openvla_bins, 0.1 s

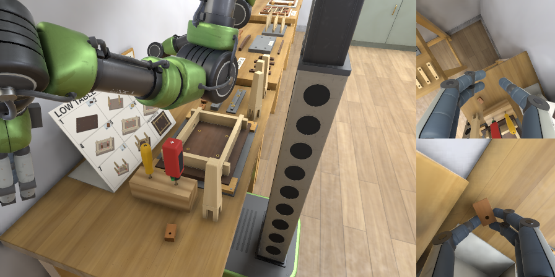R -263 -170 1211, -1 71 71, 92 -27 28, 15, tips 0 -16 144, 12 20 147, -12 12 145. L -282 74 389, -21 85 49, -62 -50 60, 24, tips 0 32 145, 12 -8 146, -12 -8 146. Base. Camera 1413, 0 -79 -61

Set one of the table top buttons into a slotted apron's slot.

145 121 119 127 125 126 0 128 128 128 128 128 128 128 128 128 128 128 128 128 128 128 47 128 128 128 128 128 128 128 128 128 128 128 128
